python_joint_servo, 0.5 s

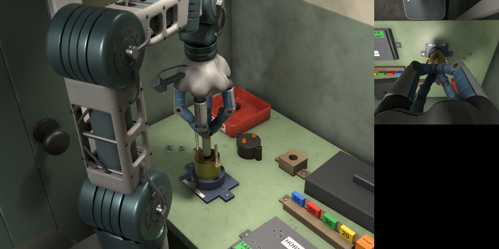R joints -1 -26 -8 116 0 72 -18, 479 128 157, 0 0 -100, 71 70 0, 8, tips 0 -12 157, 13 0 157, 0 16 156, -14 0 157. Torso joints 538. Camera -18 -542 767, 45 67 -59, 80 -60 -7
arm.servo_j([-0.014, -0.445, -0.136, 2.027, -0.003, 1.252, -0.317])
arm.gripper.move(0.008)
arm.move_thumb(0.000, -0.012, 0.157)
arm.move_index(0.013, 0.000, 0.157)
arm.move_middle(0.000, 0.016, 0.156)
arm.move_ring(-0.014, 0.000, 0.157)
torso.move(0.538)

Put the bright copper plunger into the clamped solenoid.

arm.servo_j([-0.011, -0.448, -0.127, 2.065, -0.002, 1.205, -0.317])
arm.gripper.move(0.000)
arm.move_thumb(0.000, -0.006, 0.154)
arm.move_index(0.000, 0.002, 0.150)
arm.move_middle(0.002, 0.002, 0.149)
arm.move_ring(-0.004, 0.002, 0.152)
